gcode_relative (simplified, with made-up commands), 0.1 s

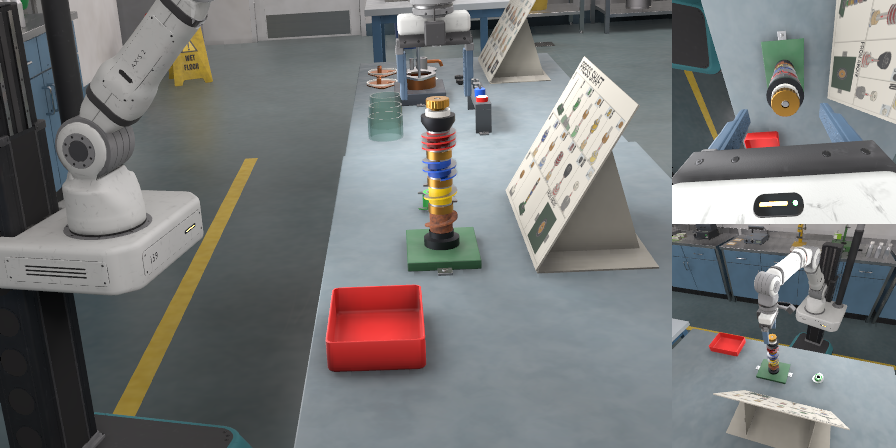R 700 -10 1064, 0 -1 -100, 97 25 0, 90. Camera 1006 -1502 1383, -29 90 -33, 96 29 -7

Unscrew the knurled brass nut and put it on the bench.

G91 G1 X-0.3 Y2.8 Z-5.4 A0.0 B0.0 C0.0 S50.0
